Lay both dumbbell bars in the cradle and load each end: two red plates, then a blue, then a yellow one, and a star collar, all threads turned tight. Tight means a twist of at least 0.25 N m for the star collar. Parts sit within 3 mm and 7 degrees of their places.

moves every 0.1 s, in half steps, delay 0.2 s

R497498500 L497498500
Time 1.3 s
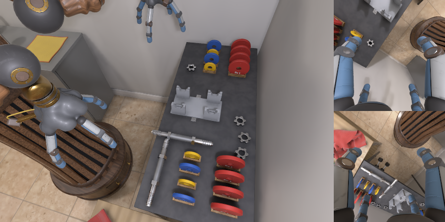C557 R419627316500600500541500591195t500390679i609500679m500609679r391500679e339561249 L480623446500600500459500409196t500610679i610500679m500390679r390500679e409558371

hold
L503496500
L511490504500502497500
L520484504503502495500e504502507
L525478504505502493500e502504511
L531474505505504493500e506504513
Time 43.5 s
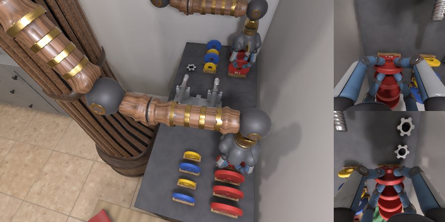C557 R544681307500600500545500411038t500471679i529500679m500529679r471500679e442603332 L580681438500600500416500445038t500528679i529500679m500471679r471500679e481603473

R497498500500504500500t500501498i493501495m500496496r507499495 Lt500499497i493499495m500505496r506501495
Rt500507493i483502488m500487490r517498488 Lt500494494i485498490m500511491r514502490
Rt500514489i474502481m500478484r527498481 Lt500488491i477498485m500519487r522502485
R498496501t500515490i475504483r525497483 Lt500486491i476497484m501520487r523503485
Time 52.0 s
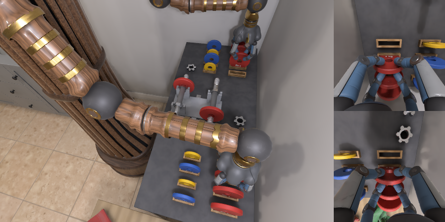C557 R540681293500600500550500413042t500469679i531500679m500531679r469500679e441603328 L583681452500600500413500451043t500531679i531500679m500469679r469500678e480603472

R498498501500514500500t500508500i493500500m500493500r507500500e506494492 L496498501500486500500t500493500i493500500m500507500r506500500
R497498500500530500500t500512500i488500500m500489500r512500500 L498498501500470500500t500488500i488500500m500512500r511500500
R497498500500526500500t500512500i488500500m500488500r512500500 L500498500500474500500t500488500i488500500m500512500r511500500
Rt500501499i498500499m500499499r502500499 Lt500495499i500500499m500506499r511500500
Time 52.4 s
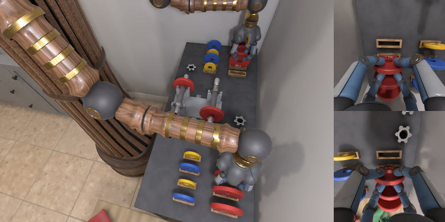C557 R540681293500600500546500411038t500471679i530500679m500529679r471500679e441602328 L583682452500600500415500447038t500529679i530500679m500471679r470500678e480603471

Rt500504496i490501493m500493495r510499493 Lt500499499i499499498m500503499r502501499
Rt500511491i481502486m500485488r520498486 Lt500493496i487498494m500510495r511502494
Rt500517489i473502482m500476484r527497482 Lt500485492i475498488m500519489r519503488
R497494500i476504485m501479486 Lt500479488i466498481m501528482r529503481
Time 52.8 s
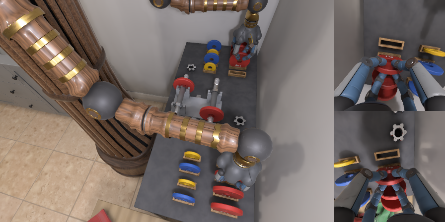C557 R540681293500600500536500407023t500479678i524498679m500521678r477502679e441602328 L583682452500600500422500437021t500521679i526502680m500480679r478498680e481603471

R497486500i481506489m502481488r521493487 L496490501t500480488i471496482m502527482r529504481
R497478500t500511494i489509494m504487492r514491492 L497484503i477493485m504527482r526507483
R498460501r514490492 L498470501i481490488r523510485
R497444503t500513492i485510492m504484490r516489490 L498458501i481489488r522512486
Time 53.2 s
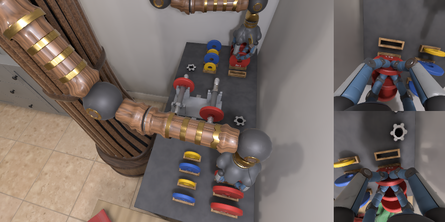C557 R540681293500600500536500407016t500482676i517495674m498517674r483505675e441603328 L583682452499600500422500438015t500517678i515506676m498483678r483494676e480603471

R485430513t500515491i482510490m504481488r519489488 L497444500i482488488
R467432529t500515490m505481488 L493444498
R444446552i483510489m506481488r519488487 L480456486i482487489r522514486
R424462572i483511489 L462472472
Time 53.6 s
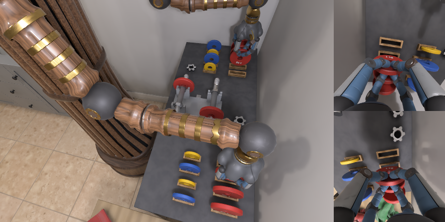C557 R539672294500600500536500407016t500481676i518496675m497517674r482504675e439604329 L583675452500600500422500438015t500517678i515506676m498483678r483494676e480603471

R415474585m507481488r519487488 L447486458i482485489m505527482r522515486
R412482588 L437494449
R411490586i484512490r519485488 L431502443i483484489r521517486
R411496586 L431502443
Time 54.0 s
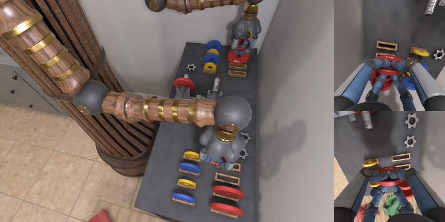C557 R525664308501600500536500407016t500481676i517496675m497517674r482504675e425611339 L577670446500600500422500438015t500517678i515505676m497483678r483494676e474606470

R411504586 L433502442t499482489i483483489m506527482r521518486
R414512587t499516490i484513489m508481487r519484487 L433502442
R417524584 L434502443t499482489i483482489m507527482r521519486
R420534581t499516490i484514490m509481488r519483488 L438504448
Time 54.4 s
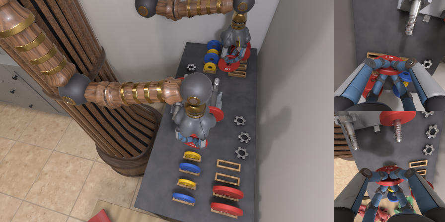C557 R506664327501600500536500407016t500481676i517496675m497517674r482504675e406615353 L562671434500600500422500437015t500517678i515505676m497483678r482495677e463610467

R436536572 L452506454
R455530561t499516490i484515490m510481488r519482488 L467508462
R479520543 L485508473t499482489m509527482
R494512524 L492504485t499482489
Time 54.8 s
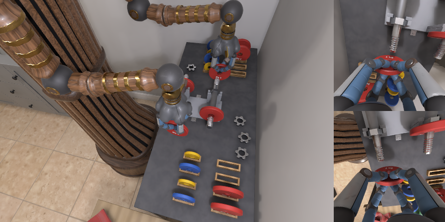C557 R490671345500600500536500407016t500481676i518497675m497517674r482503676e388615365 L549674422500600500422500437015t500517678i515505676m497483678r482495677e455613465

R501502510t499517490i484516490m511480487r520482487 L498498494t499482489
Rt499517490 Lt499482488
Rt499517490 Lt498482488m510527481
Rt499517489i484517490m512480487 Lt498482488
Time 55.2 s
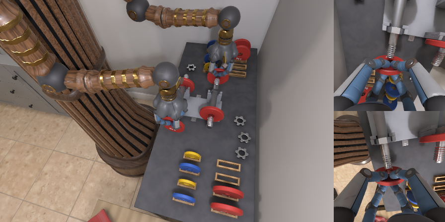C557 R488676351500600500536500407016t500481676i518497675m497517674r482503676e385615367 L547676418500600500422500438015t500517678i515505676m497483678r482495677e454613465

Rt499517489 Lt498481488m510528481r522519485
R498492501500498500500t499517489m512480486 L496492498499502498500t498480487i482481488m510528480
R500494503500496500500t498517489m513480486 L496492495500504500500t498480487r523519484
R499494508500492500500t498517489 L495492488500508500500t498480487m511529480
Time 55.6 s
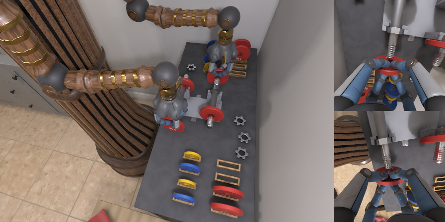C557 R488676351500600500536500407016t500481676i518497675m497517675r482503676e384615367 L547676418500600500422500438015t500518678i515505676m497483678r482495677e454613465

R501496513502488499500t498517489 L493490483500510500500t498480487
R503494521502490499500t498517489m513479486r519482487 L488492474500508500500t498480488
R504494531500494500500t498517489m514479486 L487492467t498480487
R506492540t498517489 L488492462t498480487
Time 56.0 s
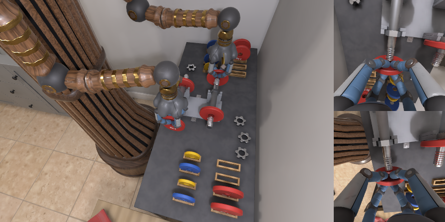C557 R488676353500600501542501409016t500481676i518497676m497517675r482503676e385615366 L546676415499600500418500442015t500517678i515505676m497483678r482495677e454613464

R510496547t498517489m515479485 L488492462t498480487m512529480
R509496543t498516489 L488492462t498480487
R509496543t498516489 L488492462t498480487m512529479
R509496543t498516489m515479485 L487490461t497480487
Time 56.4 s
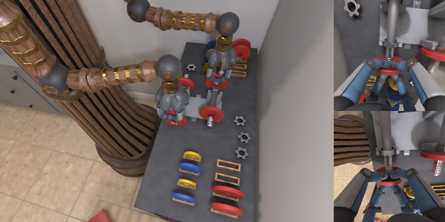C557 R490676360500600500544500410016t500481676i518497676m497517675r482503676e386615366 L544676408500600500418500443015t500517678i515505676m497483678r482495677e455612462

R509496543t498517489 L487492461t497480487
R508496536t498516489m516479485 L488492468t497480487m513529480
R504496526t498516490 L491492478t497480487
R500496516t498516490 L495492488t497480487m513529479
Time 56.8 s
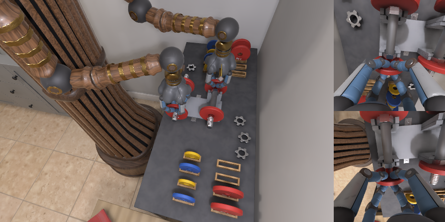C557 R492676369500600500544500410016t500481676i518497676m497517674r482503676e388615365 L542676399500600500418500443015t500517678i515505676m497483678r482495677e457611460

Rt498516489i484517489 Lt497480487
Rt498516489m517479484 Lt497480487
Rt498517489 Lt497479487
Rt498517490m517479485 Lt497479487m514529479
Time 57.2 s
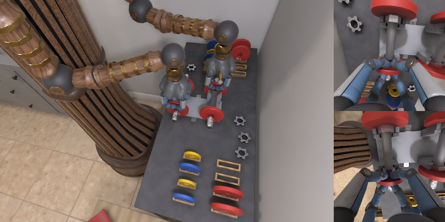C557 R493676373500600500544500410016t500481676i518497676m497517674r482503676e389615365 L541676396500600500418500443015t500517678i515505676m497483678r482495677e458611459

Rt498517490 Lt497479487
Rt497517490 Lt497479487
Rt497517489 Lt497479487r522519485
Rt497517489i484517490 Lt497480486
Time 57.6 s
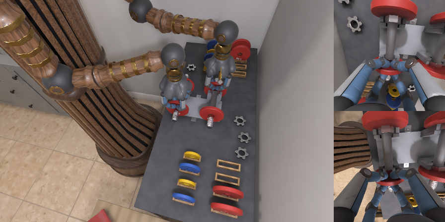C557 R493676373500600501544501410016t500481676i518497675m497517674r482503675e389615365 L541676396500600500418500443015t500517678i515505676m497482678r483495677e458611459

R497502500t498515490i485511491m511479486r518487488 L497498500t497482488i483487489m509528480r521514486
Rt499507496i493507497m507491495r508493496 Lt499491495i492493496m504513493r509504495
Rt500499500i500501500m501500500r500500501 Lt500500501i501500500m501500500r500500501
Rt500499500i501501500m500501500r499500500 Lt500501500m500499500r499501500
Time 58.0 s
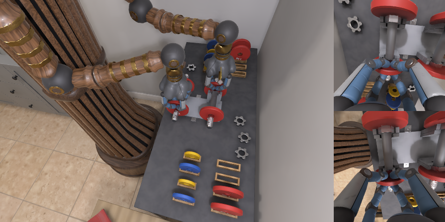C557 R493676373500600501544501410016t500481676i518497675m497517674r482504675e389615365 L541676396500600500418500443015t500517677i515505676m497483678r482495677e458611459

Rt500498500i502501500m501502500r498499500 Lt500502500i502499500m501499500r499501500
Rt500498500i503502500m501502500r498498500 Lt500502499i502499500m501499499r498502499
Rt500496500i504502500m501504500r496498500 Lt500504499i504499500m502497499r497502499
Rt500492501i509503502m503510502r491497501 Lt500511500i513497501m503489500r488504501
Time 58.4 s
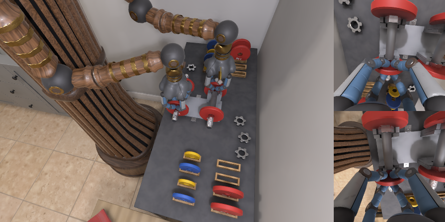C557 R493676372500600501543501410020t500479676i519496675m496519675r481505676e389615364 L541676396500600500418500443020t500519678i517506677m496480678r480493677e458611459

Rt500492502i511504503m503511503r489496502 Li515495502m504487501r486505502
Rm502508504 Lt500507501i510496502m502491501r488505502
Ri504501502r496498502 Lr497503501
R499490498 L497492500
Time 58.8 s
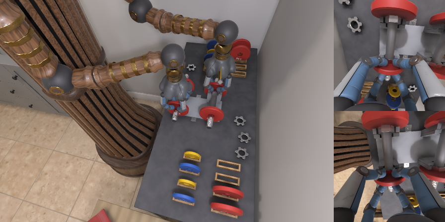C557 R493676372500600501544501410035t500472677i527499677m499527676r473502677e389615364 L541676396500600500418500443037t500529678i527503677m499472678r471497678e458611459

R499478498500498497500 L498482501m500501500r503500500
R502450493499496493500m501500500 L504462507
R504422486495492488500e492498509 L509440516500502500500r501500500
R512408468493490480500 L520434535
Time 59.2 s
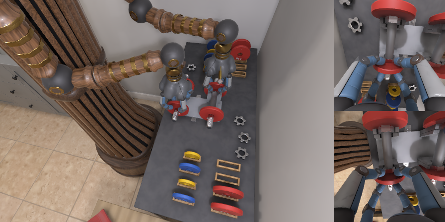C557 R493674372501600501544500410042t500469678i531500679m499531679r469500679e389615365 L541674396500600500418500443043t500531679i531501679m500468679r468500679e458611459

R519412449492492475500 L533442556500502500500
R531438423493496477500 L546464574
R545468399494502481500 L557486586503504500500e527494522
R553490384498508489500 L561498593
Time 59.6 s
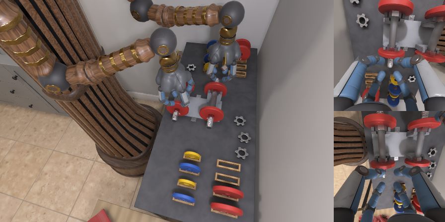C557 R497655363517599497549489414042t500469678i531500679m500531679r469500679e386615367 L547661405500600499417500444043t500531679i531501679m500469678r469500679e461610461

R555496380500510494500 L562498595500502500500
R553498379500510497500 L561498593500502500500
R552498380500508500500 L558498593
R553504382 L558496593502502499500
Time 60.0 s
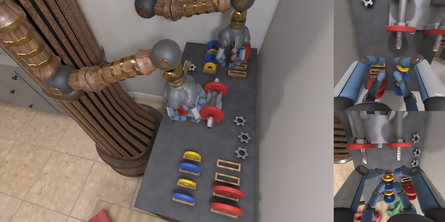C557 R508652342524597495544485412042t500469678i531500679m500531679r469500679e393616362 L559660423500600500416500446043t500531679i531501679m500469678r469500679e465609465

R552514383 L559498595502504499500
R551528386500500503500 L559500595
R551540389501498507500 L558500593500502500500
R549544393502494514500 L551514583499504498500
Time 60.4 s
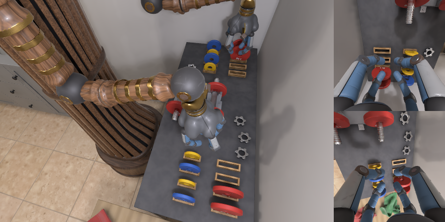C557 R520654315523597495541485410042t500469678i531500679m500531679r469500679e408615351 L573660443500600500415500448043t500531679i531501679m500469678r469500679e473606470

R548544397503492521500 L544532568
R544546408504492523500 L529548549502502499500
R538550422504492520500 L516558531
R523554445502494514500 L505562514
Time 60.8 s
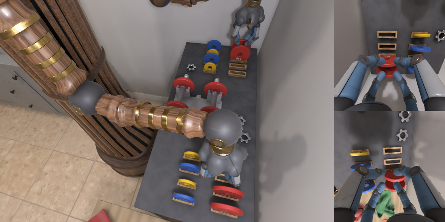C557 R531664292512599497546492411042t500469678i531500679m500531679r469500679e427609335 L584664461499600499414499450043t500531679i531501679m500469678r469500679e481602474

R509554474 L500556506
R499546496 L496542501
R497532503499500498500 L496526501
R495518504 L497514500
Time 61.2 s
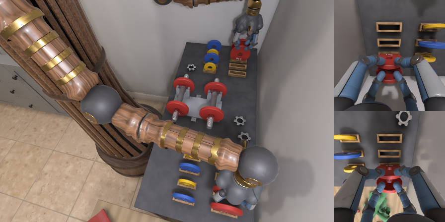C557 R537676279500600501550501413042t500469678i531500679m500531679r469500679e442601324 L587677466499600500413499450043t500531679i531501679m500469678r469500679e483601475

hold
R498502501
hold
hold
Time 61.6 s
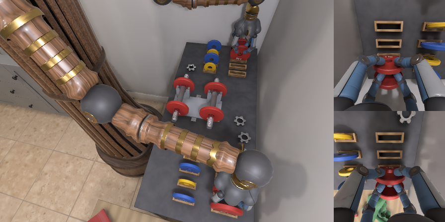C557 R536681279500600500550500413042t500469678i531500679m500531679r469500679e442601324 L587682466500600500413500450043t500531679i531501679m500469678r469500679e483601475

R498496501500518500500t500505500i494500500m500495500r505500500 L498498501500484500500t500495500i495499500m500505500r505500500e508494503
R498498501500532500500t500510500i489500500m500489500r511500500 L498498501500468500500t500489500i489499500m500510500r511500500
R498498501500524500500t500511500i487500500m500488500r512500500 L498498501500476500500t500489500i488500500m500511500r512500500
Rt500508500i498500499 L497498500t500489500i500500499m500512500r512500500
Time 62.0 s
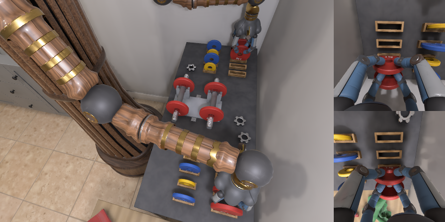C557 R537681279500600500545500411040t500470678i530500679m500530679r469500679e442601324 L587682466500600500416500446041t500530679i530500679m500470679r469500679e483601475

Rt500501498i493501495m500496496r506499495 Lt500499498i493499496m500504497r506501496
Rt500507494i482502488m500487490r516499489 Lt500493493i482498488m500512490r516502488
Rt500514489i472502482m500478483r526498482 Lt500486488i472498483m501521483r525503481
Rt500515490m501479486r524497485 L498494501t500485490
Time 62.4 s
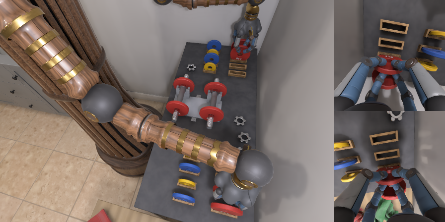C557 R537681279500600500535500407021t500479679i525498679m500520679r477501680e442601324 L587681466499600500422500438020t500520680i526501679m500480679r478498681e483601475

R497488500i478506487m503481488r520494488 L498486501i479495487m503518488r520506487
R496480501i482508489r517492489 L498474501i482492489r518508489
R497466500i483509489m504481488r517491489 L497456500r518509489
R497454500i482510489r517490489 L494442500t500486491i482491489m504518489r518510489
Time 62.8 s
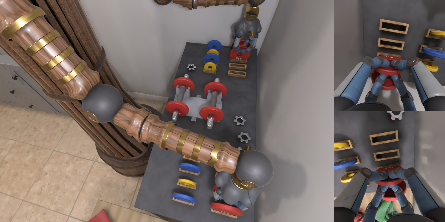C557 R537682279500600500536500407016t500481675i517494675m498517675r483505675e442601325 L587682466499600500422499438016t500519676i518505675m498483674r483495675e483601475

R497442503m505481488r517489489 L478428493
R494444511 L457428484i482490490r518511489
R491458532t500514491i483511489r517488489 L430438471
R487476554e486510515 L409448463i483489489m505518488r518513488
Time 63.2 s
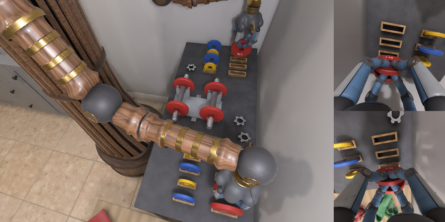C557 R537674279500600500536500407016t500481675i517495675m498517675r482505675e441602325 L586672465500600500422500438016t500519676i518505675m498483674r483495675e481603475

R482490574i483512489m506481488r517487489 L395458456
R479496582 L391466455
R480500589i483513490m507481488r517486489 L388478452t500485490i483488489m507518488r518514488
R481500591 L387490450
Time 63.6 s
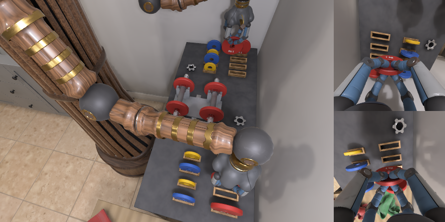C557 R534669290500600500535500406016t500481676i517495675m497517675r482504675e437605329 L568661457501600500422500438016t500519676i517504675m497483674r482496675e465610473

R480500589i483514490m508481488r517485489 L387498450
R480500589 L387502453i483487489m508518488r518515488
R482500588t499515490i483515489r517484489 L391516455
R480500589 L394532455t499485490m509518488r518516488
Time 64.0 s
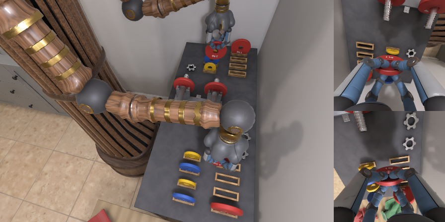C557 R530671309500600500536500407016t500481676i517495675m497517675r482504675e430609338 L544659447500600500422500438016t500519675i517504675m497483675r482496675e445615470

R480502587t499515490i483515489m509481488r517482489 L399544455
R483502581 L405548458t499484490i483486489r518517488
R491506566 L425544460
R497508548t499515490i483516489m510481487r517482488 L444536464t499484490i483485489m510518488r518518488
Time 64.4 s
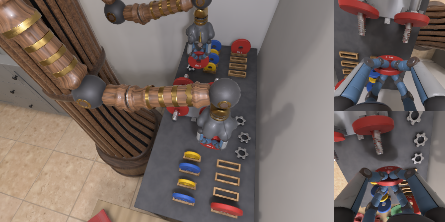C557 R527672328500600500535500406016t500481675i517496675m497517675r482504675e424612345 L521666437500600500422500438016t500519675i517504675m497483675r482497675e424616469

R501508528 L469522471
R500502516 L487508482
R500496506t499516489i483517489m511481487 L496498493
Lt499484490i484484489m511518488
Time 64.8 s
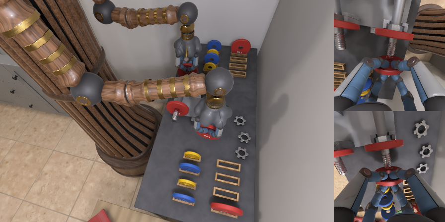C557 R526675340500600500535500407016t500481675i517496675m497517675r482503675e422613348 L509675429500600500422500438016t500519676i517503675m497483675r482497675e413615470

hold
Rt499516490i483518489m512480487 L497492503t499484489m512518488
Lt499484489i484483489
R498494501500498500500t499516490m513480487 L497494500500502500500t499484489
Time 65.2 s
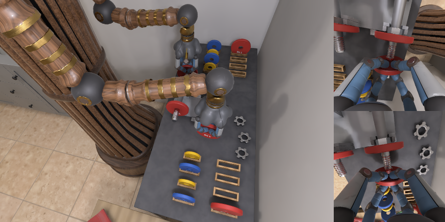C557 R526676340500600500536500407016t500481675i517496675m497517675r482503675e422613348 L509676428500600500422500438017t500519676i517503675m497483675r482497675e413615470

R500494506500494500500t499516490 L497496497500506500500t499484489
R502494511500490500500t499516490 L495496491499510498500t499484490m513519488
R503494519500488500500t499516489m514480486 L492494485499512498500t499484490
R505494530t499516489 L489494475500510500500t499483490i484483489
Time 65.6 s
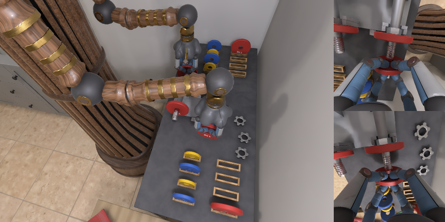C557 R526676341500600500537500407016t500481675i517496675m497517675r482503675e422613348 L508676428499600500421500439017t500519675i517503675m497483675r482497675e413615470

R506492537t499516489 L488494465t498483489
R506494537502498499500t498516489m515480486 L488494465500502500500t498483489m514519487
R505494524t498516490 L491494478t498484489
R502494514t498516490 L494494490t498484489
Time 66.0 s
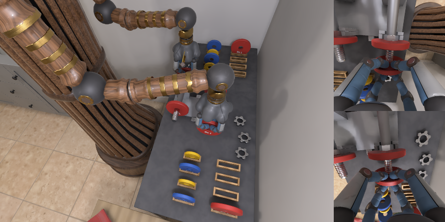C557 R528676346500600500542500409016t500481675i517497675m497517675r482504675e424612349 L507676423500600500417500445017t500519675i517503675m497483675r482497675e414615470

Rt498516489m515480486 Lt498484489m515519487
Rt498516489m516480486r517482489 L497494500t498484490
Rt498516489 Lt498484490
Rt498516489 Lt498484489
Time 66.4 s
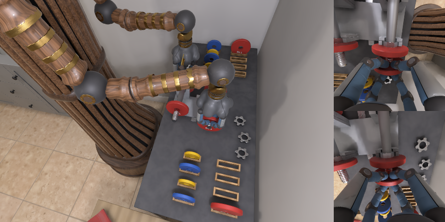C557 R529676349500600500543500410016t500482675i517497675m497517675r482504675e424612349 L506676420500600500417500445017t500519675i517503675m497483675r482497675e415615470

Rt498516489 Lt498484489m516519487
R497502500t499512492i486509492m509483490r514490492 L498500501t499487492i487491492m508516490r515510491
Rt500504498i495504498m504494497r504496498 Lt500496498i496496498m504505498r505504498
Rt500499500i501500500m500501500r499500500 Lt500501500i501500500m500499500r499500500
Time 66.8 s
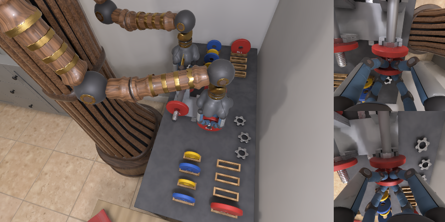C557 R529676349500600500543500410016t500482675i517497675m497517675r482504675e424612349 L506676420500600500417500445017t500519675i517503675m497483675r482497675e415615470

Rt500499500m500502500 Lt500501500i501499500
Rt500498500i502502500m501502500r498499500 Lt500502500i502499500m501498500r498501500
Rt500498500i503502500m501503500r498498500 Lt500502500i503498500m501497500r498502500
Rt500496500i505502500m501504500r496498500 Lt500504500i505498500m501495500r496502500
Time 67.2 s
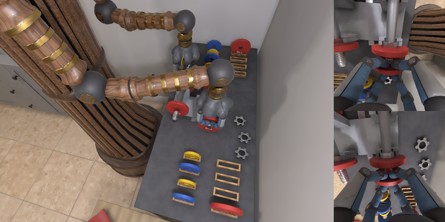C557 R529676349501600500543500410019t500480675i518495675m496519675r481505675e424612349 L506676420500600500417500445020t500521676i519505675m496481675r481495675e415615470

Rt500496500i505502500m501504500r496498500 Lt500504500r496502500
Rr496499500 Lt500502500i503499500r496501500
Ri504501501m501503501r497499501 Li501500500m500499500r498500500
R498496501t500497502i505501502m501505502r496498502 Lt500502501i504499502m501497502r497501502
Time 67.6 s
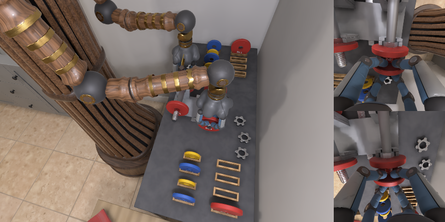C557 R529676349500600500543500410027t500476675i522497675m497522675r477504675e424612349 L506677420500600500417500445027t500524676i523503675m497477675r477497675e415615470

R498488501t500496503i506502503m502506503r495498503 L498488501t500504502i505498503m502495503r496502503
R499476498499500498500t500496503r495498503 L500474503500502497500t500505502i506498503m503494503r495502503
R496454490496496493500t500497502i503502502m501503502 L511450509498502491500t500504502m502495502r496502502
R496438480495494486500i502501501m501502501r498499501 L524432521495504486500i503499501
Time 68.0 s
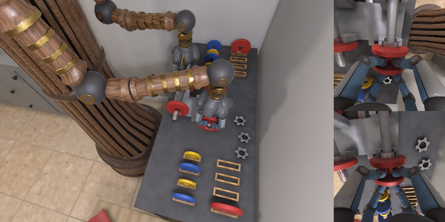C557 R529676349500600500543500410035t500473677i527498677m498527677r473502677e424612349 L506676420500600500417500445033t500527677i526502677m498474677r474498677e415615470

R496434459494494478500t500498500 L544432538494502478500e488498495
R497446436492496475500t500499500 L565448552493500474500r499500500
R500468412493498477500i501500500 L584472565493496477500r499500500
R502488397495500483500m500501500 L597492572495494483500
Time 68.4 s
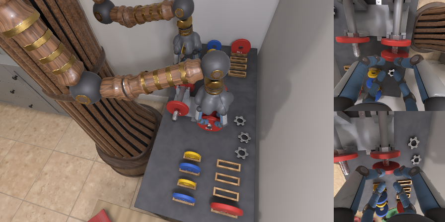C557 R529664344511599498546493411041t500470679i530500679m500530679r470500679e419613350 L512663424510599497416507447041t500531679i530500679m500470678r470500679e412615470

R504498393498502491500 L603500575498494491500
R506498391499504496500 L603500575499494496500
R506498391499504498500 L602498573499494498500
R501500392 L599500573
